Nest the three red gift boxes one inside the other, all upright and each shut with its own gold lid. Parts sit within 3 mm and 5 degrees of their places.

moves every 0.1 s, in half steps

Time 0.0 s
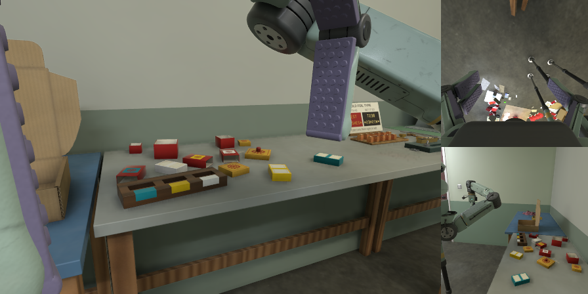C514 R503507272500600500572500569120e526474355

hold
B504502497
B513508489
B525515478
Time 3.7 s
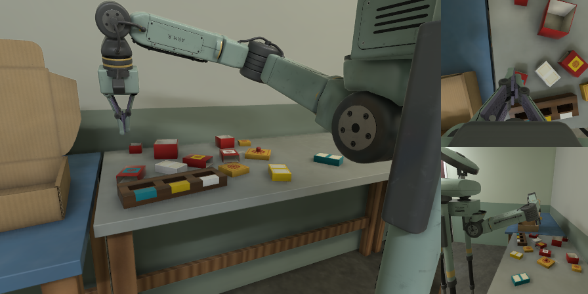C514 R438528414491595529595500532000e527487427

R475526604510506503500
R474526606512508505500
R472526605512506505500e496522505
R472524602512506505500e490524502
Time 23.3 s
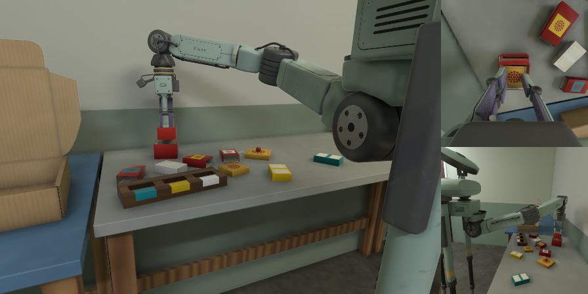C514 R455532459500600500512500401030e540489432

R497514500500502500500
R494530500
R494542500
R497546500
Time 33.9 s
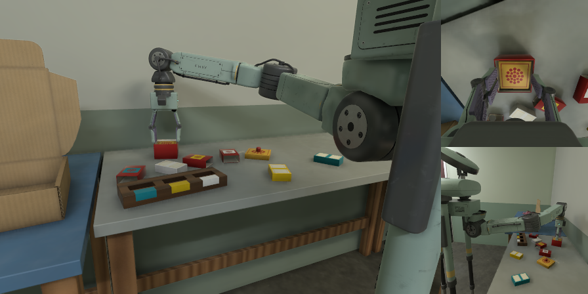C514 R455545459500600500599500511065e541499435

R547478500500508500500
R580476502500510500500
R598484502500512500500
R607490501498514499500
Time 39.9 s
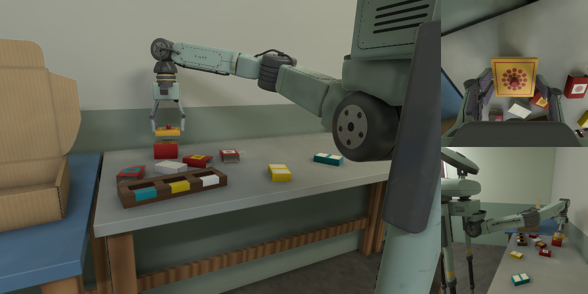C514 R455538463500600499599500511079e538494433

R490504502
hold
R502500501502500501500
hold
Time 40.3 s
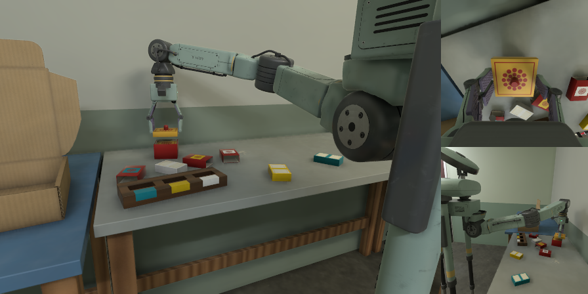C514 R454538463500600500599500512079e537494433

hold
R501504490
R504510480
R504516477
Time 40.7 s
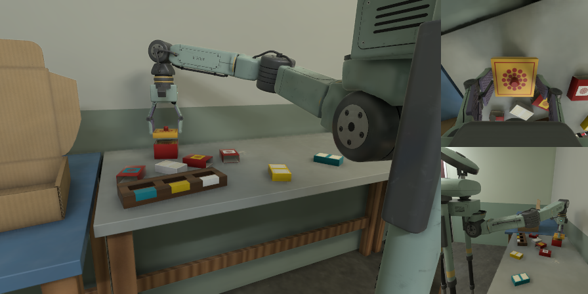C514 R454539462500600500599500512079e539494433

R503518481
R501518490
R500516497
R500516500
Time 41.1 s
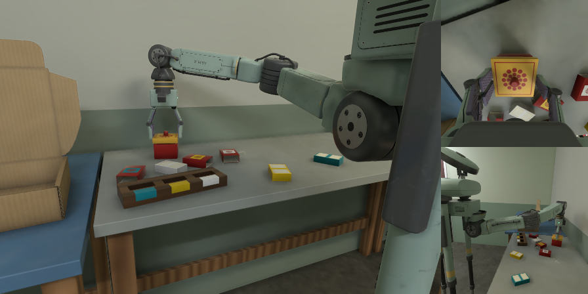C514 R455543459500600500599500512079e541496434

R500516500
R500518500
R500520500
R502514501
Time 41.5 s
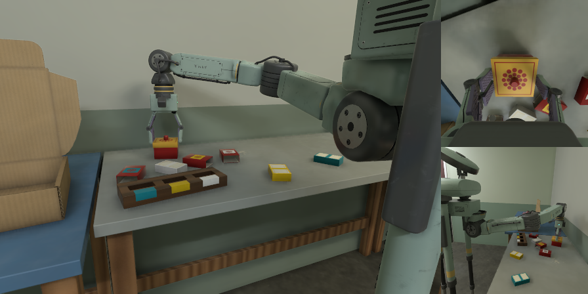C514 R455547459500600500599500512079e541498435

hold
hold
hold
R500500500500500500503
hold
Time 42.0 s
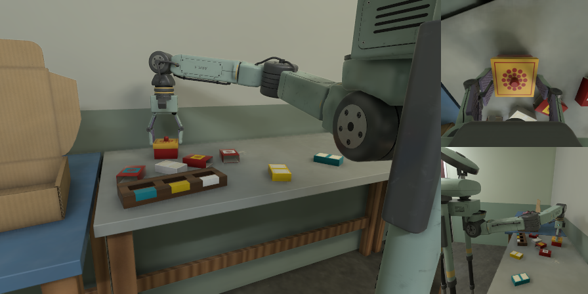C514 R455547459500600500599500512079e541498435

hold
hold
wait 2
R500486500500500500510
R500466500
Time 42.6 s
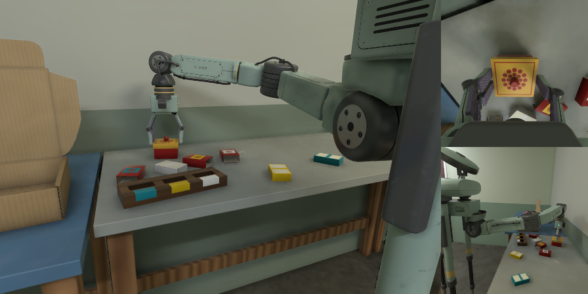C514 R455546459500600500599500512083e541498435

R500442500
R500430500
R500426500
R498432499
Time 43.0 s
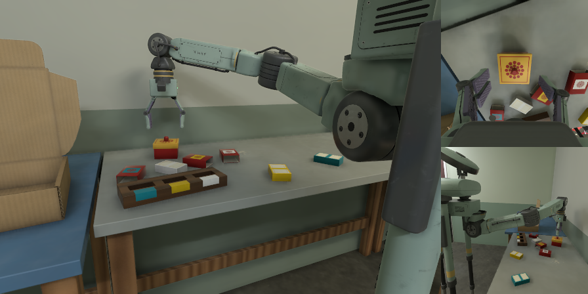C514 R455533459500600500599500512092e539491433

R500458500
R500486500
hold
hold
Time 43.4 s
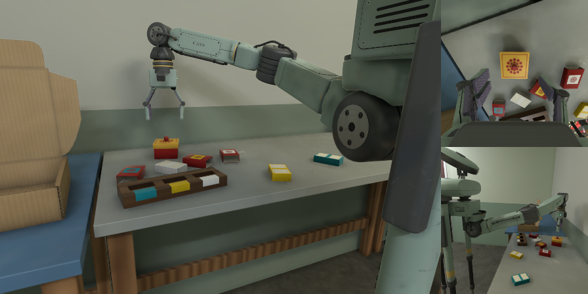C514 R455527459500600500599500512092e538489431

hold
hold
R500500500
hold
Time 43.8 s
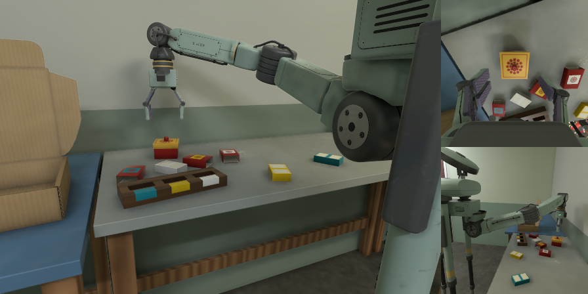C514 R455527459500600500599500512092e538489431

hold
hold
hold
hold
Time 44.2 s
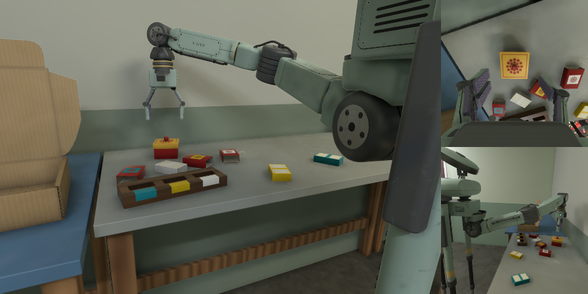C514 R455527459500600500599500512092e538489431

done
